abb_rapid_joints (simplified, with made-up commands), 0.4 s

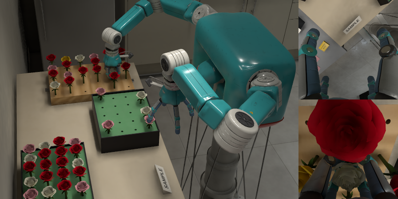R joints 43 78 -61 100 82 -70 -11, 412 -447 22, 1 1 -100, 74 67 1, 4, tips 0 -9 124, 9 0 124, 0 9 124, -10 0 124. L joints 86 68 -55 123 -69 101 -13, 349 227 305, 0 0 -100, 0 -100 0, 126, tips 0 73 123, 73 0 123, 0 -73 123, -73 0 123. Torso joints 511. Base. Camera 752 1315 1259, -23 -76 -61, -96 26 3
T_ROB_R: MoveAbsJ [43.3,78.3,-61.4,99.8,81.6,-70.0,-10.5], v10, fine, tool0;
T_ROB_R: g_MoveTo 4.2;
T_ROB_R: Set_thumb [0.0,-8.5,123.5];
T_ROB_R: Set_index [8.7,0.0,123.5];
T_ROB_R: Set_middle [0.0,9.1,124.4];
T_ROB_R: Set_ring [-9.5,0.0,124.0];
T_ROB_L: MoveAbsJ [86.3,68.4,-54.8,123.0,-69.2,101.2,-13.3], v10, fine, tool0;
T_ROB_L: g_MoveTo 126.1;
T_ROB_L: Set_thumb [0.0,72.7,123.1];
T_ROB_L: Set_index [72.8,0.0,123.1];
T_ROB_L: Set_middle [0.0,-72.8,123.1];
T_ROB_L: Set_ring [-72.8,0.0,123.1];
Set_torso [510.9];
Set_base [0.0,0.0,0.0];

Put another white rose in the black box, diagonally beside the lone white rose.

T_ROB_R: MoveAbsJ [44.8,80.6,-60.0,102.0,83.7,-72.4,-10.2], v80, fine, tool0;
T_ROB_R: g_MoveTo 0.0;
T_ROB_R: Set_thumb [0.0,1.5,117.6];
T_ROB_R: Set_index [-5.3,0.0,115.3];
T_ROB_R: Set_middle [0.0,-7.6,114.2];
T_ROB_R: Set_ring [6.3,0.0,114.8];
